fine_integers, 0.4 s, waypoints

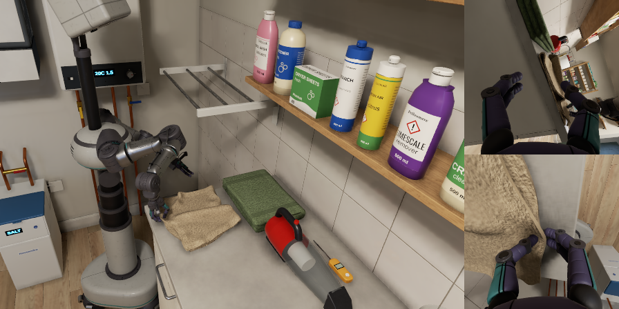R 134 -422 19, 21 0 -98, -98 0 -21, 8, tips 0 -10 95, 8 9 96, -8 10 96. L 321 -176 23, 38 -92 -8, -43 -25 87, 45, tips 0 29 96, 8 -28 97, -8 -28 97. Camera -66 -1328 843, 40 76 -51, 90 -43 6
13354,-42188,1914,-21049,21087,-2247,806,0,-991,9496,760,867,9611,-760,1024,9645,32108,-17635,2285,16914,-1106,6872,4529,0,2889,9612,760,-2771,9668,-760,-2770,9695

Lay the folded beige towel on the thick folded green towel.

12742,-42231,2099,-21063,21092,-2232,2739,0,-2045,9574,760,1922,9640,-760,1931,9666,32078,-17652,2299,16893,-1111,6899,4556,0,2881,9615,760,-2760,9672,-760,-2762,9701
